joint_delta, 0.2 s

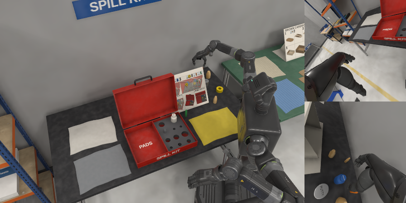R joints 73 94 -78 56 118 -56 -41, 341 -747 183, 0 0 -100, 100 -8 0, 63, tips 15 8 124, 24 86 125, 6 86 125, -10 41 66, -21 39 60. L joints 69 117 -41 135 102 -69 27, 268 394 338, 0 0 -100, -100 0 0, 96, tips 15 12 123, 21 -106 124, 4 -106 125, -13 -107 122, -28 -104 102. Torso joints 331. Base. Camera 341 983 1484, 17 -68 -71, -98 -19 -5

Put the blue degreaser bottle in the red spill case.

R495500491500511510494501t500500500i500500500m500500500r500500500l500500500 B500500500
